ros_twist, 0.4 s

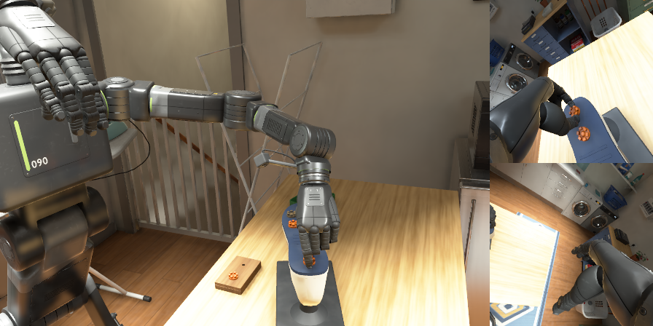R 441 -153 1359, 0 0 -100, 100 0 0, 96, tips 15 -12 123, 21 106 124, 4 106 125, -13 107 122, -28 104 102. L 589 181 1017, 1 0 -100, -54 84 0, 7, tips 14 -33 124, 15 -64 125, 7 -45 63, -10 -43 56, -22 -42 51. Base. Camera 949 -421 1480, -60 72 -35, 78 62 -6

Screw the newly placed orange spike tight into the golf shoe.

right_twist: {linear: {x: 0.000, y: -0.001, z: 0.000}, angular: {x: 0.00, y: 0.00, z: 0.00}}
right_gripper: {position: 0.096}
right_thumb: {thumb_x: 0.000, thumb_y: 0.000, thumb_z: 0.000}
right_index: {index_x: 0.000, index_y: 0.000, index_z: 0.000}
right_middle: {middle_x: 0.000, middle_y: 0.000, middle_z: 0.000}
right_ring: {ring_x: 0.000, ring_y: 0.000, ring_z: 0.000}
right_little: {little_x: 0.000, little_y: 0.000, little_z: 0.000}
left_twist: {linear: {x: 0.001, y: 0.000, z: -0.001}, angular: {x: 0.01, y: 0.00, z: -0.95}}
left_gripper: {position: 0.008}
left_thumb: {thumb_x: -0.004, thumb_y: 0.028, thumb_z: 0.007}
left_index: {index_x: -0.005, index_y: -0.036, index_z: 0.010}
left_middle: {middle_x: 0.000, middle_y: 0.000, middle_z: 0.000}
left_ring: {ring_x: 0.000, ring_y: 0.000, ring_z: 0.000}
left_little: {little_x: 0.000, little_y: 0.000, little_z: 0.000}
cmd_vel: {linear: {x: 0.000, y: 0.000}, angular: {z: 0.000}}
